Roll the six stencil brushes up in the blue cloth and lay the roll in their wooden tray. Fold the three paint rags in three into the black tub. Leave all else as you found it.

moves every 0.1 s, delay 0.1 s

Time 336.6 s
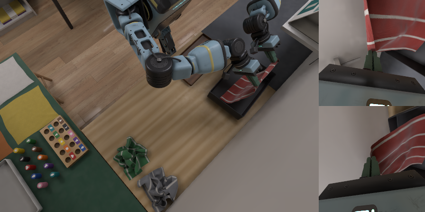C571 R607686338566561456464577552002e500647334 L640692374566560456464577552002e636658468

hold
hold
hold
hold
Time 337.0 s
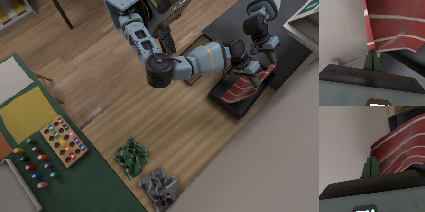C571 R608686337566560456465577552002e501647334 L640693373566560456464577552002e636659468

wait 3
R498497502 L499497502
R495494504500500501500 L496494504
R493490505 L493490506e501493503
R492488507500500501500e496488501 L492488507500500501500e501489504
R492487507500500501500 L492487507e501491504
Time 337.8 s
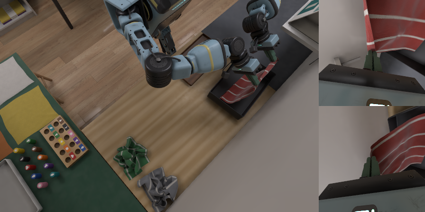C571 R606684339566561456464577552002e500646334 L638691375566560456464577552002e636657468

R492486506500500502500 L493487507500499501500
R493486506 L494487506500499502500
R494485505500500501500 L494485505
R495485505500500501500 L495485505500500501500
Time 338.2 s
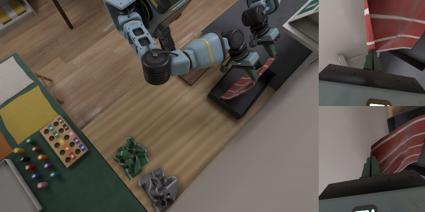C571 R603679342565562456462576552002e498641334 L635686378565562456463577552002e636654470

R496485504500500502500 L496485504500500501500
R497484503 L497484503500500502500
R498484502500500502500 L498484502
R498484501500500502500 L499484502500499501500
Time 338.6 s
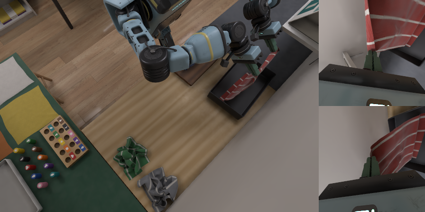C571 R601671344564564456460576552002e497637335 L633678380564563456461576552002e636651470

R499484501500499502500 L499483501499499502500
R499484501500500502500 L499483501500500502500
R499483501499500502500 L499484501500500502500
R499483500 L499484501e498488501
